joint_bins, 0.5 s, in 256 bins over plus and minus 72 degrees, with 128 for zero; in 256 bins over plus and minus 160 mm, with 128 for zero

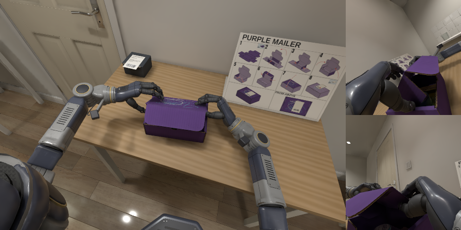R joints 17 17 -24 72 117 -55 -64, 534 9 905, 12 96 -25, 66 11 74, 2, tips 13 38 124, 21 54 125, 5 56 123, -12 58 121, -28 56 110. L joints 65 45 -69 74 124 -73 -78, 507 179 906, 17 -72 -68, -32 61 -73, 75, tips 15 -2 125, 21 -93 125, 4 -92 125, -12 -92 122, -27 -94 107. Torso joints 530. Base. Head 12 52. Camera 105 17 1384, 60 13 -79, 21 -98 0

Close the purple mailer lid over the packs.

128 128 128 128 128 128 128 0 129 129 127 128 128 128 128 128 128 128 128 128 128 128 128 129 127 128 130 123 128 121 204 127 128 128 128 128 128 128 128 128 128 128 128 128 128 128 128 128 128 128 128 128
